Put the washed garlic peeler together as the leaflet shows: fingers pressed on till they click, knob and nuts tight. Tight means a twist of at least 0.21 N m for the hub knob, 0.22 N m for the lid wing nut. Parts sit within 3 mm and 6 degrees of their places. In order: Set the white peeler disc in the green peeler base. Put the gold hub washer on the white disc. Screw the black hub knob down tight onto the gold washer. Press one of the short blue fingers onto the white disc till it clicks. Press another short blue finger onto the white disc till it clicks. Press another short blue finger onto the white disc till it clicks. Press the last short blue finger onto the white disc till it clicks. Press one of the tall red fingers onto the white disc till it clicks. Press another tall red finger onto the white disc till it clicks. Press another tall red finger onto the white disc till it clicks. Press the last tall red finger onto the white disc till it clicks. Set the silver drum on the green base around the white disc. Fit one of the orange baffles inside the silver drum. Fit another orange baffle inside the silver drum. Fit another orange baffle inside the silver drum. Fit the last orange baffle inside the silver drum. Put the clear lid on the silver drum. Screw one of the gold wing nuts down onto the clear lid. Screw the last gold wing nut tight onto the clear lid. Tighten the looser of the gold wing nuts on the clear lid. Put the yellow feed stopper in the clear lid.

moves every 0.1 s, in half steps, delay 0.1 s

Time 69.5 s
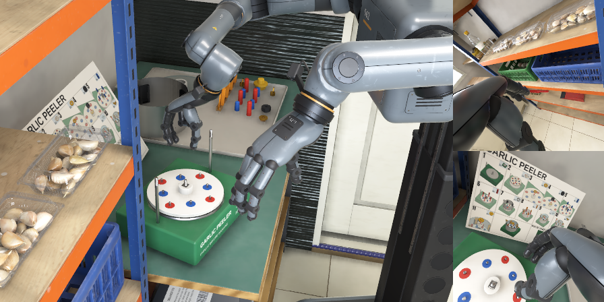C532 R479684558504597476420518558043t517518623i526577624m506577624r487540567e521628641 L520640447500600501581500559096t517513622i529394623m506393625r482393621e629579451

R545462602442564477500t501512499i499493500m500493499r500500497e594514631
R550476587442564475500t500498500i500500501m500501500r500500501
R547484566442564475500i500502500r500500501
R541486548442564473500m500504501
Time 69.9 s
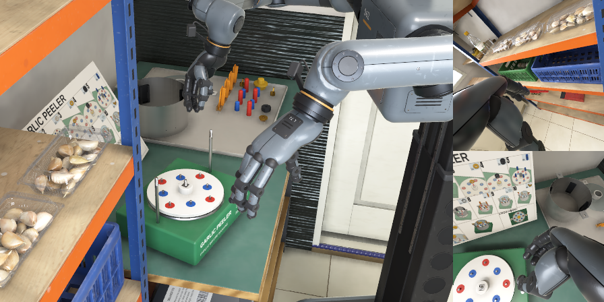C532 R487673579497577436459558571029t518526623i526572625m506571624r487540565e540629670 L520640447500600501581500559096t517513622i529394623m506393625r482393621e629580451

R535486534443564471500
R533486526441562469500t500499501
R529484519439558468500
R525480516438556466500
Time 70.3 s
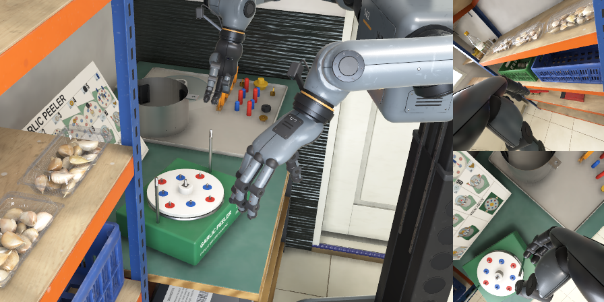C532 R495669587473546415505588547041t517518623i526575624m506575625r487540566e560628684 L520640447500600501581500559096t517513622i529394623m506393625r482393621e629580451

R521476517436554465500
R516472518434550465500e589522516
R507464516432548466500e587556503
R496454518427546469500e588576491
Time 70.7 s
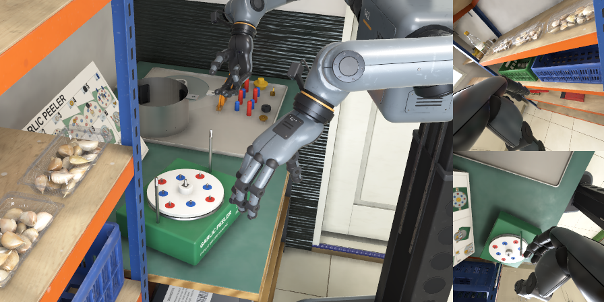C532 R499662591442513419541590485041t517518624i526575624m506575625r487540566e584631690 L520640447500600501581500559096t517513622i529394623m506393625r482393621e629580451

R485444523424544475500e583592475
R475438531423544479500e576596464
R468438542422542481500e566594453
R464440551422542481500e558590443
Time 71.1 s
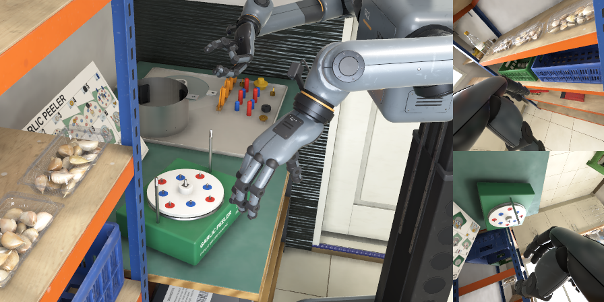C532 R495650596421489440542562434041t517518624i526575624m506575625r487540566e597645686 L520640447500600501581500559096t517513622i529394623m506393625r482393621e629579451

R463442566423542479500e551584437
R464446580423542477500e542572438
R466458591424542475500e537562436
R468470599424542473500e530554439
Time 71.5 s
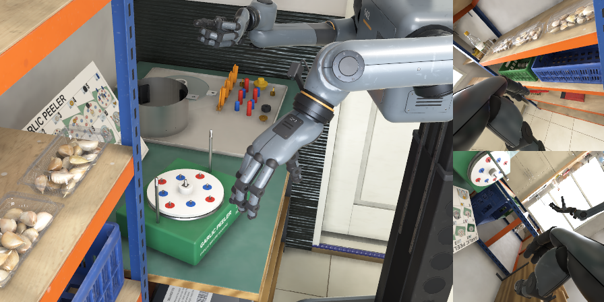C532 R486637612405480478522507403041t517518624i526575624m506575625r487540566e607661674 L520640447500600501581500559096t517513622i529394623m506393625r482393621e629580451

R472490607424542471500e527546442
R478508610425542469500
R484526609425540467500
R491544607426538465500
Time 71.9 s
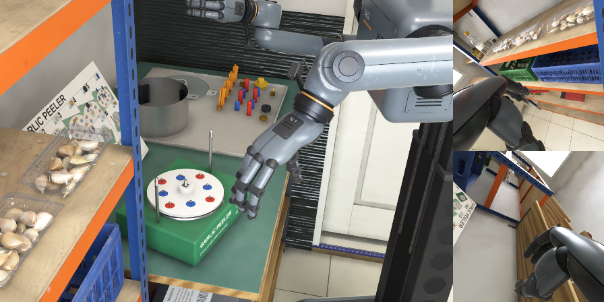C532 R480635640402506518482446418041t517518624i526575624m506575625r487540566e614671661 L520640447500600501581500559096t517513622i529394623m506393625r482393621e629580451

R498562602427538461500
R508578594429538458500 L500500500
R521592580430536456500
R532602569431534452500
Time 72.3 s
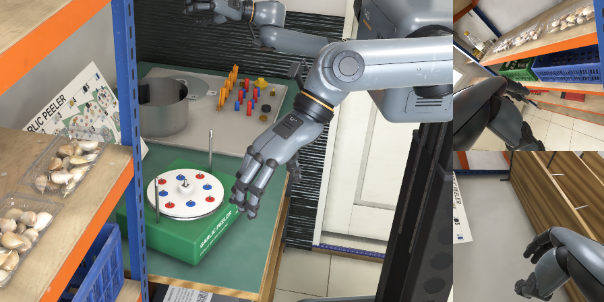C532 R481652662417548529444424466041t517518624i526575624m506575625r487540566e620670659 L520640447500600501581500559096t517513622i529394623m506393625r482393621e629580451

R544610553434532448500
R555612537436528447500
R569610523438524445500
R579606511441520444500
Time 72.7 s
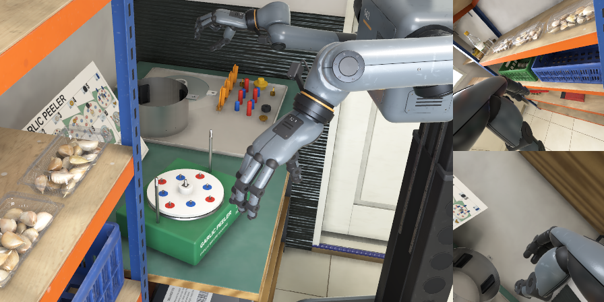C532 R491674671444582513419442510041t517518624i526575624m506575625r487540566e625664663 L520640447500600501581500559096t517513622i529394623m506393625r482393621e629580451

R588598499449508444500
R596586491459494446500
R600568483472472451500e523400546
R597548477484452460500e515434526
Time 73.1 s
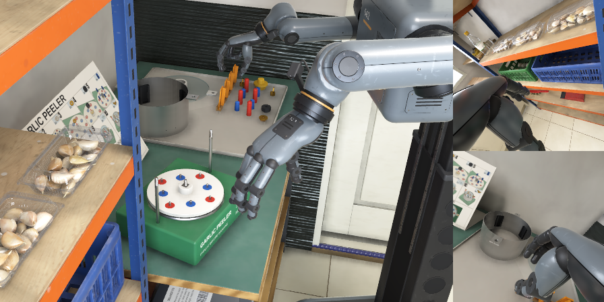C532 R514698670487597478404494528041t517518624i526575624m506575625r487540566e634643674 L520640447500600501581500559096t517513622i529394623m506393625r482393621e629579451

R581528477495440474500e510486500
R562512481502432490500e506510491
R544502487508428502500e500520490
R532498495512428511500e497512495
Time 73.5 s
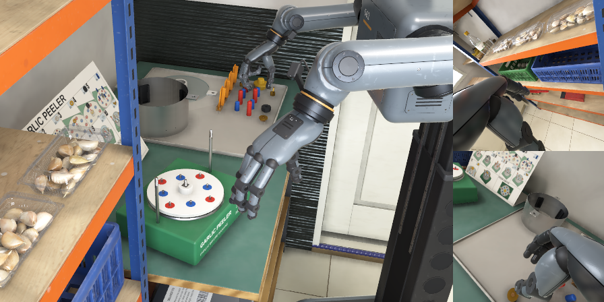C532 R531703666512596475401510489041t517518624i526575624m506575625r487540566e636641673 L520640447500600501581500559096t517513622i529394623m506393625r482393621e629580451

R518494502514430520500
R508492508517432524500
R500498508517442524500
R496508507514458520500
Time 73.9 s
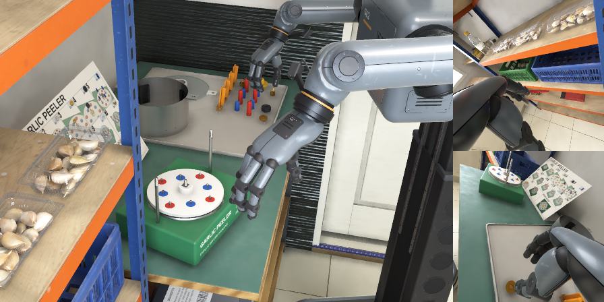C532 R536702666507600494423502436041t517518624i526575624m506575625r487540566e636642673 L520640447500600501581500559096t517513622i529394623m506393625r482393621e629579451

R497536503508476512500
R498564502
R500568502
R500558500
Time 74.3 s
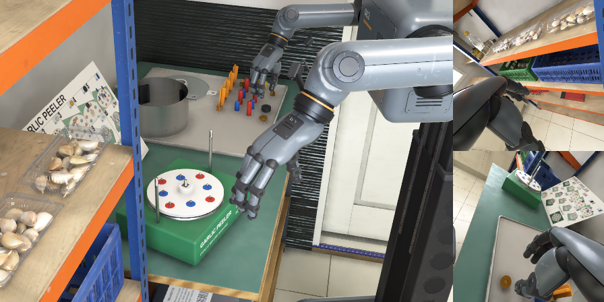C532 R535712667500600499434500425041t517518624i526575624m506575625r487540566e633645673 L520640447500600501581500559096t517513622i529394623m506393625r482393621e629579451

R500542500
R500526500
R500512500
hold
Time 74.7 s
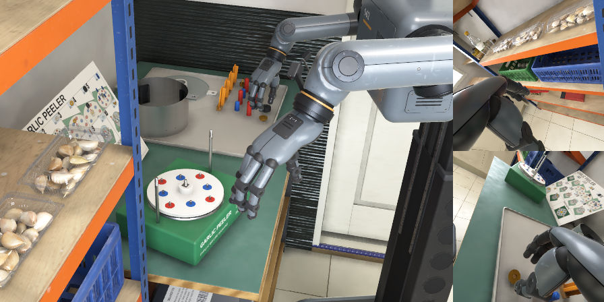C532 R535720667500600500433500425041t517518624i526575624m506575625r487540566e632648672 L520640447500600501581500559096t517513622i529394623m506393625r482393621e629579451

hold
R502524500
R502548500
R500552500502500500500
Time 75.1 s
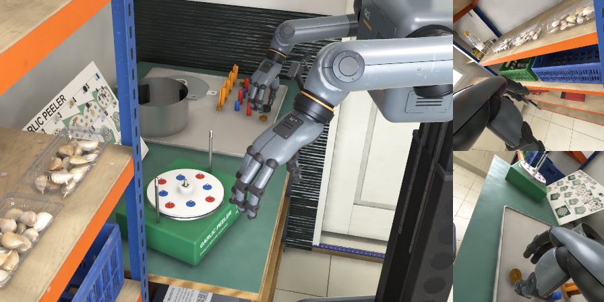C532 R535722667500600500433500425041t517518624i526575624m506575625r487540566e632648672 L520640447500600501581500559096t517513622i529394623m506393625r482393621e629579451

R500544500
R500524500
R500508498
hold
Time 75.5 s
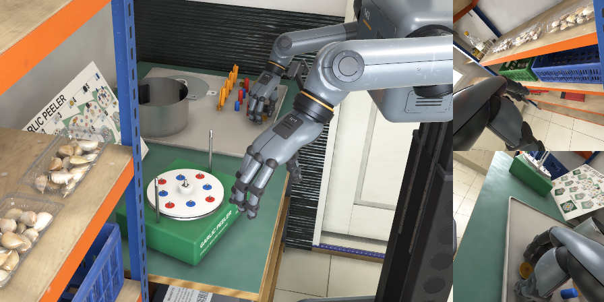C532 R535731667500600501433500425041t517518624i526575624m506575625r487540566e630652671 L520640447500600501581500559096t517513622i529394623m506393625r482393621e629579451

hold
R502502502
R502500502t500502499
hold
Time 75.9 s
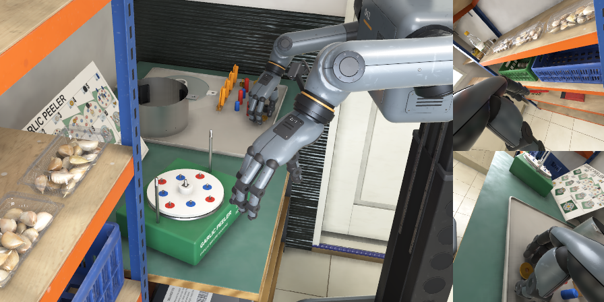C532 R535731667500600501433501425041t517518624i526575624m506575625r487540566e630652671 L520640447500600501581500559096t517513622i529394623m506393625r482393621e629579451

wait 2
Rt500499500
Rt500504501i500496501m500495500
hold
Ri500495500m500495500
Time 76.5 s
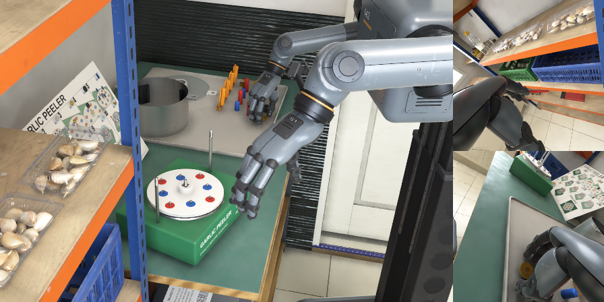C532 R535731667500600501433500425038t517520623i526574625m506574625r487540566e630652671 L520640447500600501581500559096t517513622i529394623m506393625r482393621e629579451

R500500500t500505500i499492499m500495500
Rt500505500i499493500m500495500
Rt500505500i499494500m500495500
Rt500505500i499494500m500495500
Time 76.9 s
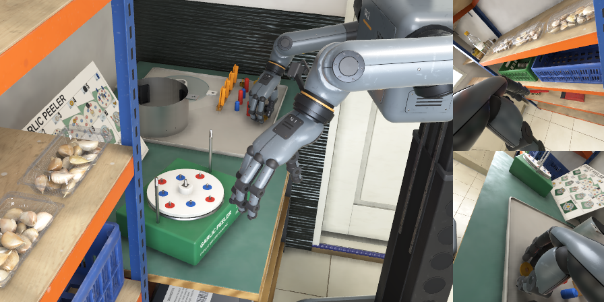C532 R535731667500600501433500426025t517525624i525566625m506567625r487540566e630652671 L520640447500600501581500559096t517513622i529394623m506393625r482393621e629579451

Rt500500499i500498500m500494500
Rt500504499i500497499m500499499
Rt501510497i500495498m500498498r500500499
Rt501515497i500494498m500497498r500500497
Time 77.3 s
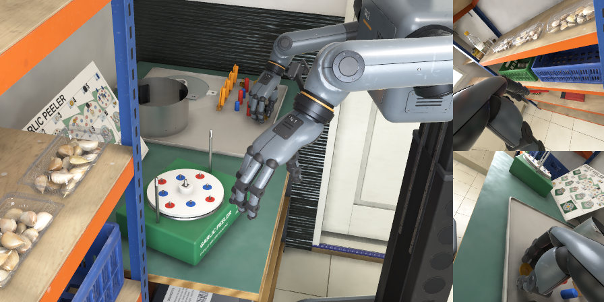C532 R535731667500600501433500425022t517525624i525564625m506563625r487540566e630652671 L520640447500600501581500559096t517513622i529394623m506393625r482393621e629579451

Rm500495498
R498486500i499493498r500500497
R497460497r500500497
R479448477500502500500r500500497
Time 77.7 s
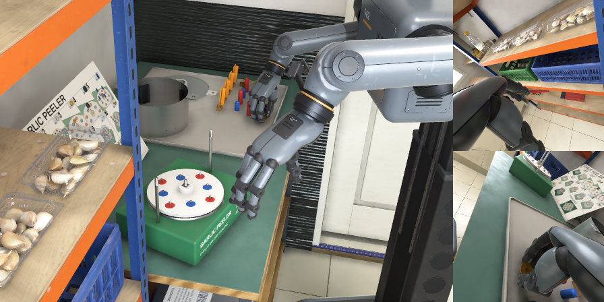C532 R535729667500600501433500425019t517528624i525564625m506564624r487540563e631650672 L520640447500600501581500559096t517513622i529394623m506393625r482393621e629579451

R450450450m500494498r500500497
R428454429500502500500t502513496r500500497
R419458423500504500500
R418462418498504500500r500501498
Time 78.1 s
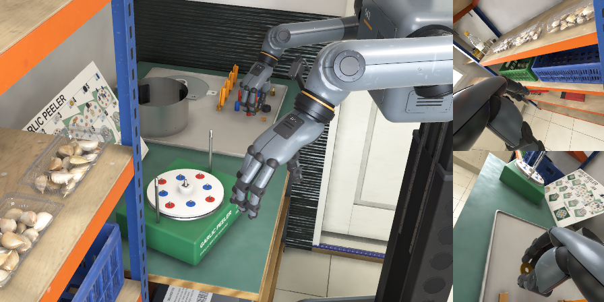C532 R525719658500600501432500426019t517528624i525564625m506564624r487540559e626651674 L521640447500600501581500559096t517513622i529394623m506393625r482393621e629579451

R422464417498504500500
R424462416500504500500
R427462414t501513497i499492498r500501499
R430464411500504502500
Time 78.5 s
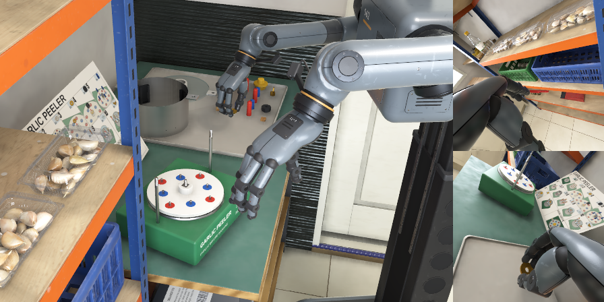C532 R506710637501600501430501429019t517528623i525564625m506564624r487541557e604659676 L520640447500600500581500559096t517513622i529394623m506393625r482393621e629579451

R432464409500504502500
R435464406500504502500
R442466401500504502500
R449466397500504502500
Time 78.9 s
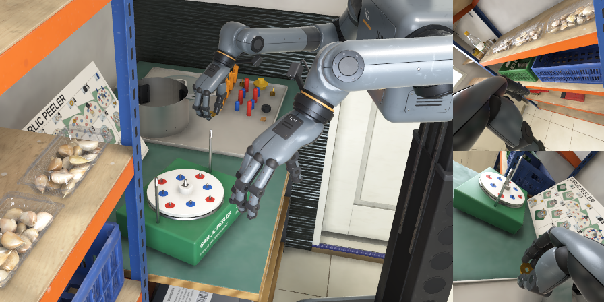C532 R492703619501600501428501431019t517528623i525563625m506564624r487542557e589664673 L520640447500600500581500559096t517513622i529394623m506393625r482393621e629579451

R456468394498504500500
R465470390498504500500e421526440
R474472386500504502500
R480474385500504502500
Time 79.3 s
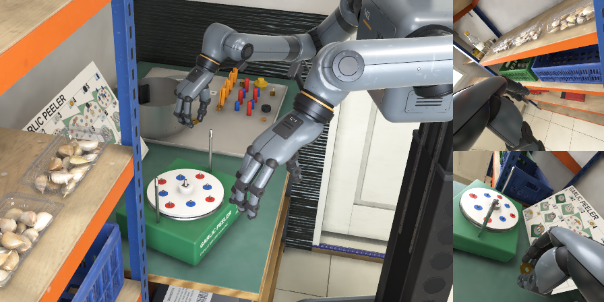C532 R482696596501600500426501433019t517528623i525563625m506564624r487542557e570669662 L520640447500600500581500559096t517513622i529394623m506393625r482393621e629579451

R484474386500504502500
R491484385500504502500
R501500384500504500500
R507516387500504500500
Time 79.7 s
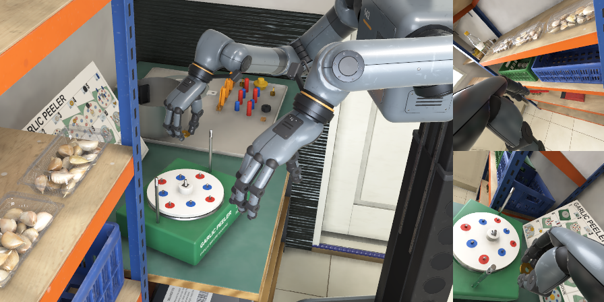C532 R479691567501600501423501436019t517528623i525563625m506564624r487542557e553673642 L520640447500600500581500559096t517513622i529394623m506393625r482393621e629579451

R510530392498504502500
R510536410498504502500
R507532440
R505522470
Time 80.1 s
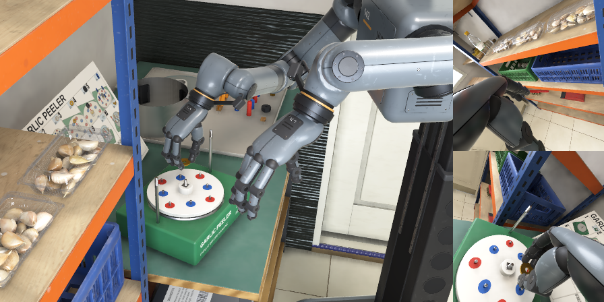C532 R481698545501600501421501438019t517528623i525563625m506564624r487542557e550674629 L520640447500600501581500559096t517513622i529394623m506393625r482393621e629579451

R502512490
R500506500
R500502502
hold
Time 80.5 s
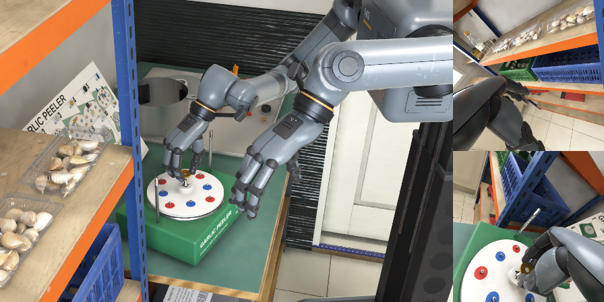C532 R481700543500600500421500438019t517528623i525563625m506564624r487542557e550675628 L520640447500600501581500559096t517513622i529394623m506393625r482393621e629579451

hold
R500514500
R502524500
R502520500
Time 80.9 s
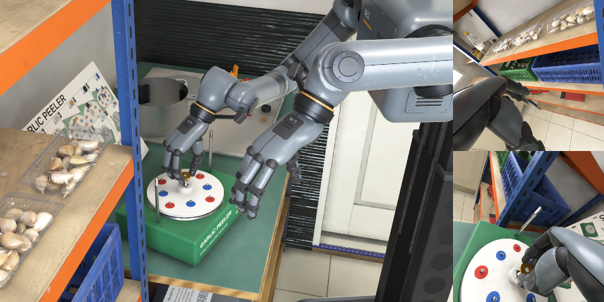C532 R481703543500600500421500438019t517528623i525563625m506564624r487542557e551675629 L520640447500600501581500559096t517513622i529394623m506393625r482393621e629579451

R500512500
R500508500
hold
R500504500
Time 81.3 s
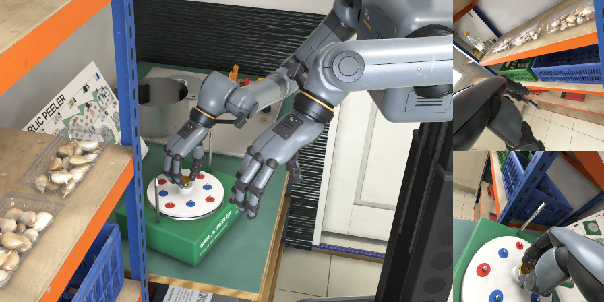C532 R481705543500600500421500438019t517528624i525563625m506564624r487542557e551676629 L520640447500600501581500559096t517513622i529394623m506393625r482393621e629579451

R500504500
hold
R500500500
hold
hold
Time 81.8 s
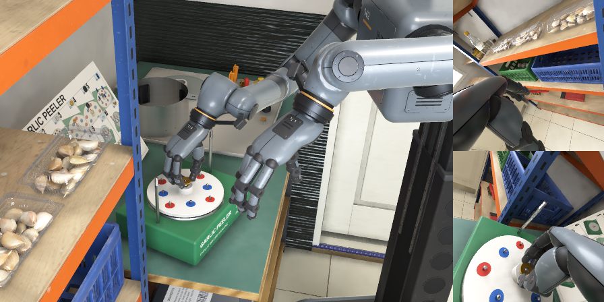C532 R481705543500600500421500438019t517528624i525563625m506564624r487542557e552676629 L520640447500600501581500559096t517513622i529394623m506393625r482393621e629579451

R500504500
R500508500
R500508500
R500506500
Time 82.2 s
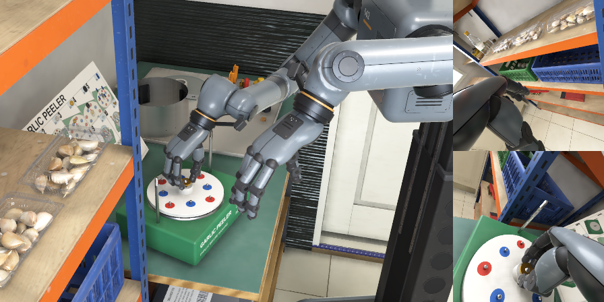C532 R481706543500600500421500438019t517528624i525563625m506564624r487542557e552676629 L520640447500600501581500559096t517513622i529394623m506393625r482393621e629579451

hold
hold
Rt500510498i500495499m500496499r500501500
Rt500503499i500498499m500499499r500501500
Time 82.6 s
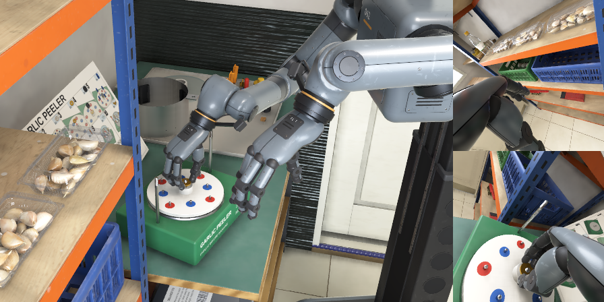C532 R481706543500600500421500438019t517528624i525563625m506563624r487542557e552676629 L520640447500600501581500559096t517513622i529394623m506393625r482393621e629579451

Rt500499500i500501500m500501500r500499500
Ri500501500m500502500r500499500
Rt500499500i500502500m500503501
Rt500499500i500503500m500504501
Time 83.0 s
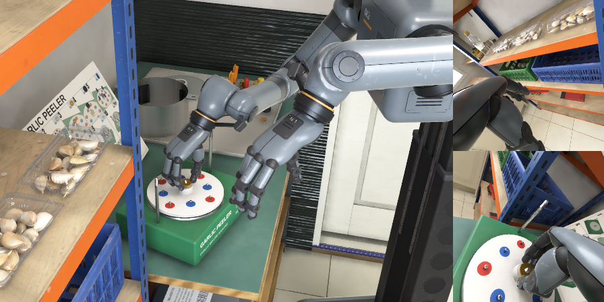C532 R481707543500600500421500438022t516525624i525564625m506564623r487542557e552676629 L520640447500600501581500559096t517513622i529394623m506393625r482393621e629579451

Rt500495500i501507500m500508501r500500502
Rt500491500i501511500m500514502r500499505
Rt500494500i501508500m500515502r500498506
Rm500506501r500499506
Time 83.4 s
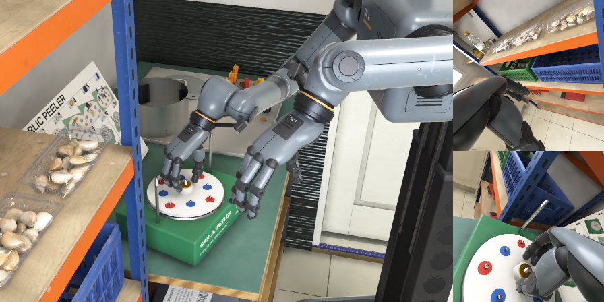C532 R481707543500600500421500438041t516518624i526575625m506577625r487541561e552676629 L520640447500600501581500559096t517513622i529394623m506393625r482393621e629579451

Rm500499500r500500505
hold
Rr500500502
hold
R500496500
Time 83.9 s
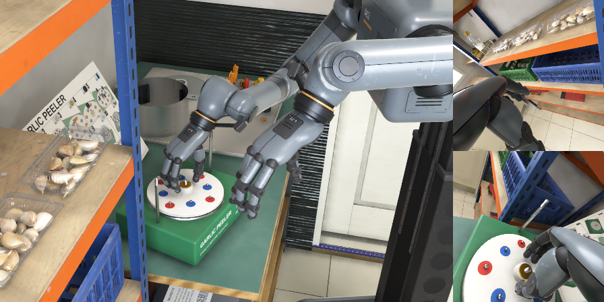C532 R481707543500600500421500438042t516517624i526576625m506576625r487540566e552676629 L520640447500600501581500559096t517513622i529394623m506393625r482393621e629579451

R500480500
R500464500
R500462500
R500468500
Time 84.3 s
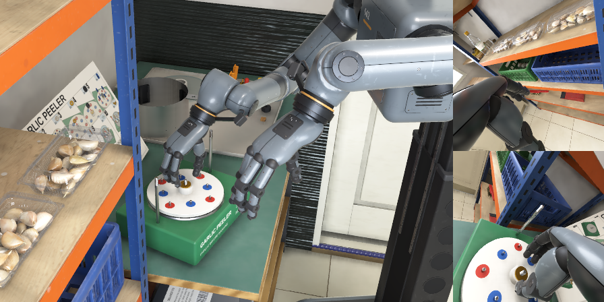C532 R481702542500600500421500438042t516517624i526576625m506576625r487540567e551675629 L520640447500600501581500559096t517513622i529394623m506393625r482393621e629579451

R500480502
R500490500
hold
hold
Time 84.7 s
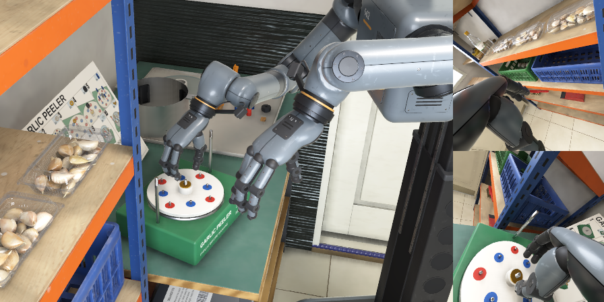C532 R481698543500600500421500438042t516517624i526576625m506576625r487540567e550675628 L520640447500600501581500559096t517513622i529394623m506393625r482393621e629579451

hold
R485494519500514500500t500498500i500502500m500502500
R466488544500530500500
R448488570500546500500
R435490592500560500500
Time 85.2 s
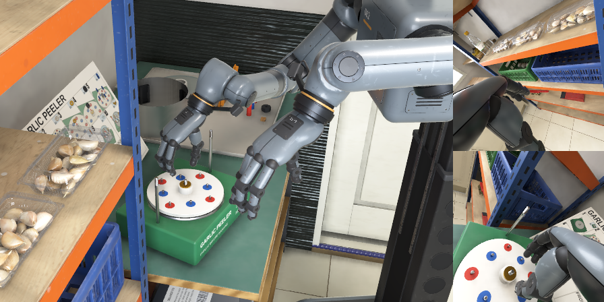C532 R477697547500600500415500447044t516516624i526577625m506578625r487540567e550675629 L520640447500600501581500559096t517513622i529394623m506393625r482393621e629579451

R438494605500568500500
R450496614502572500500
R465498619502572500500
R481500623502570500500e515506518
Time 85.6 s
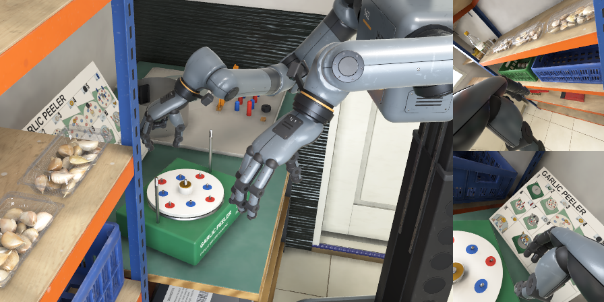C532 R465695569501600500400501494045t516516624i526578625m506578625r487540567e551675630 L520640447500600501581500559096t517513622i529394623m506393625r482393621e629579451

R503502624502568500500e523510524
R522504624502564500500e534514524
R539508621502560500500e544516524
R550510616502556500500e552516526
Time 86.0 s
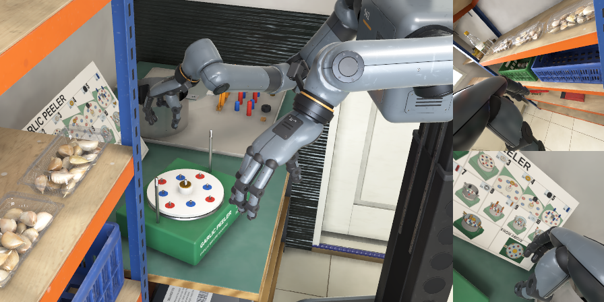C532 R464695596500600499410500544045t516516624i526578625m506578625r487540567e557678634 L520640447500600501581500559096t517513622i529394623m506393625r482393621e629580451

R562510608502550500500e558516525
R571510604500546498500e564516526
R576512601500544498500
R578514599502542498500
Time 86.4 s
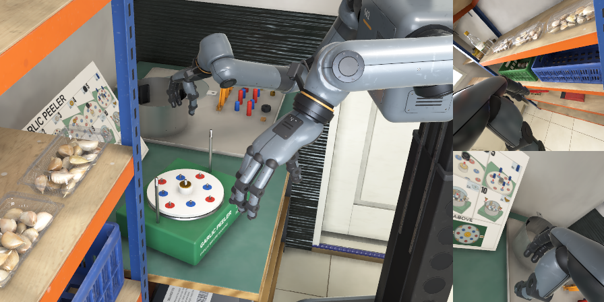C532 R477697620499600499434500575045t516516624i526578625m506578625r487540567e570681640 L520640447500600501581500559096t517513622i529394623m506393625r482393621e629579451

R581514596502540498500
R584516594500538498500
R586522591500536498500e580500516
R587528587502534498500e585496515
